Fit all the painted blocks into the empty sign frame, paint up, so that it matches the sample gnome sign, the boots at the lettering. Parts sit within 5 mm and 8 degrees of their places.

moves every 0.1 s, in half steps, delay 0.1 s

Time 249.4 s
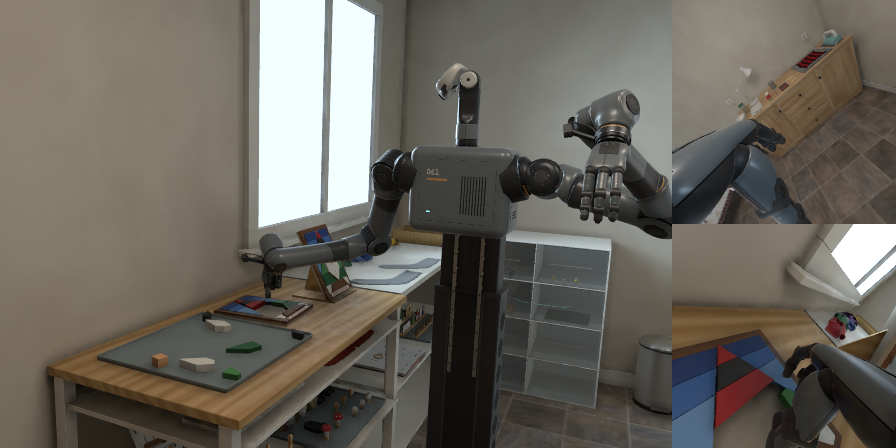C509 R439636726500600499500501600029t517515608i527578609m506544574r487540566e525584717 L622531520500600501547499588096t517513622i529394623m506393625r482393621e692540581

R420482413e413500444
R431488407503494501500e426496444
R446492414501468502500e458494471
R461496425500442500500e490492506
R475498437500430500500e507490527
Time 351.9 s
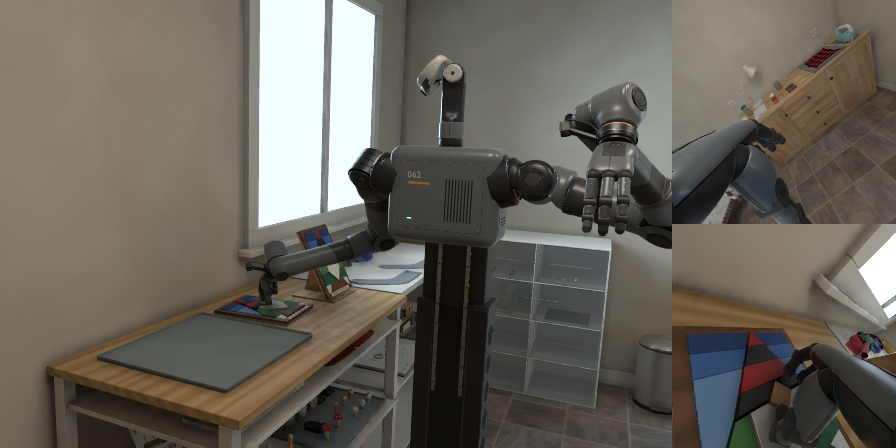C509 R443642724500600500476500597016t517524608i526568609m506544570r487541563e537574694 L608531485500600501545499589096t517513622i529394623m506393625r482393621e676540548

Rm500499504
Rm500499503r500500502
R500494500t500495500i500505499m500500502
R497486497t500490501i501511501r500500501
R491476488t500485509i501515509
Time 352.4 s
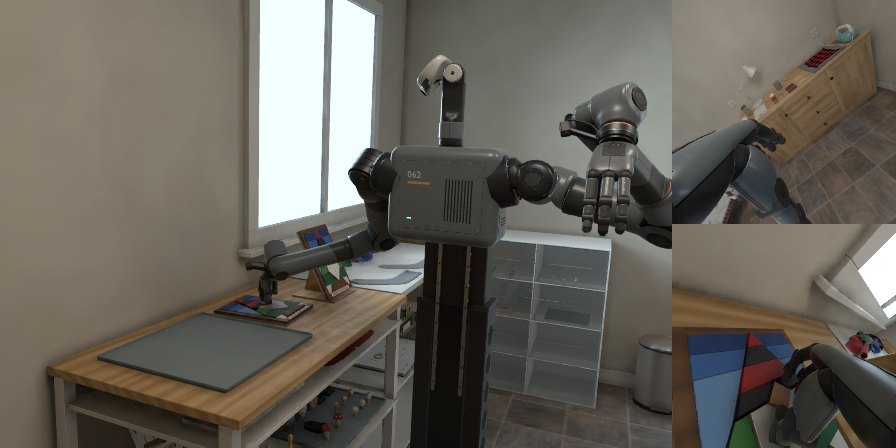C509 R443641724500600500476500597022t517520608i526573609m506544575r487540566e538574694 L608531485500600501545499589096t517513622i529394623m506393625r482393621e676540548

R483464476t500485514i501517516e492496507
R474452463t500483513i501516513e482496509
R464440454500500500500t500481507i501517506e472502506
R455436442t500483501e460508500
R450440433i501510499e447510496
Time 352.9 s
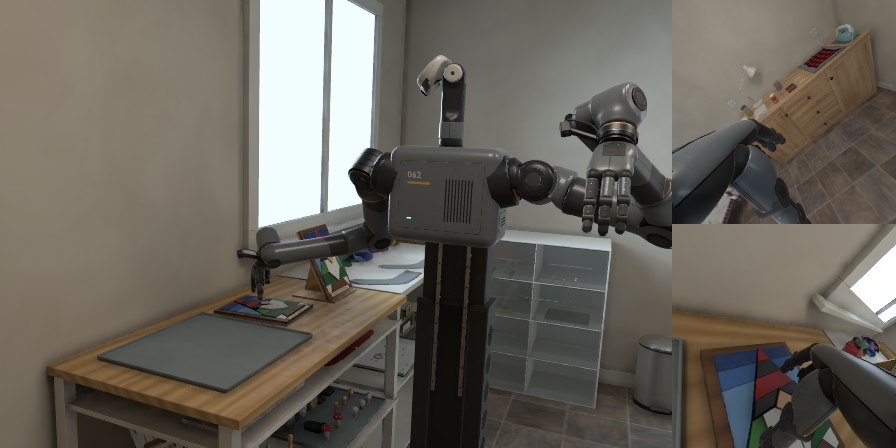C509 R435627713500600500476500597063t517492623i529601625m506544575r487540567e531574695 L608531485500600501545499589096t517513622i529394623m506393625r482393621e676540548

R447444430e438512493
R447446430t500498499e433512491
R447452430e431510485
R450462433e431510481
R455476442e439508480
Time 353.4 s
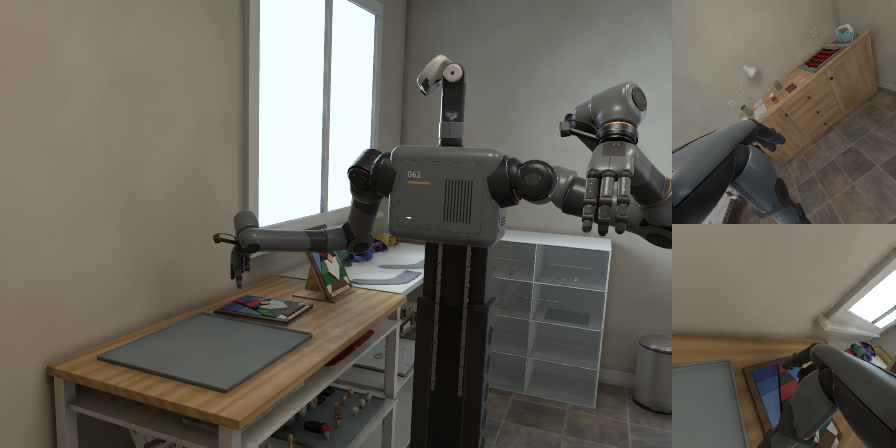C509 R420613694500600500476500597070t517488622i529604624m506544575r487540567e513577692 L608531485500600501545499589096t517513622i529394623m506393625r482393621e676540548

R466486453
R475494467
R484502480
R495504491
hold
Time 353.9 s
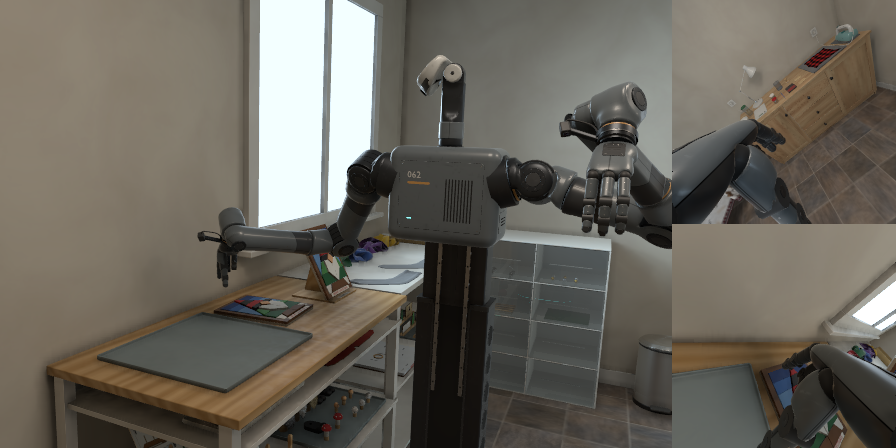C509 R414612685500600500476500597070t517487622i529604624m506544575r487540567e505579688 L608531485500600501545499589096t517513622i529394623m506393625r482393621e676540548

hold
hold
hold
hold
hold
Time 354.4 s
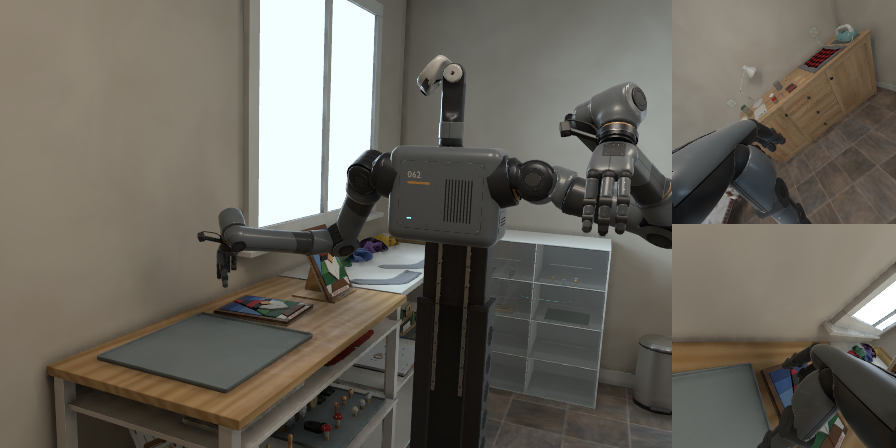C509 R414612685500600500476500597070t517487622i529604624m506544575r487540567e505579688 L608531485500600501545499589096t517513622i529394623m506393625r482393621e676540548

hold
hold
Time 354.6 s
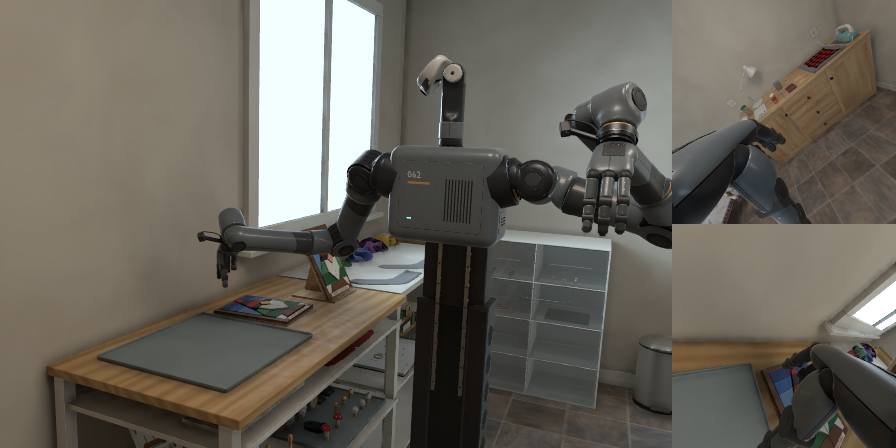C509 R414612685500600500476500597070t517487622i529604624m506544575r487540567e505579688 L608531485500600501545499589096t517513622i529394623m506393625r482393621e676540548

hold
hold
hold
hold
hold
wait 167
done
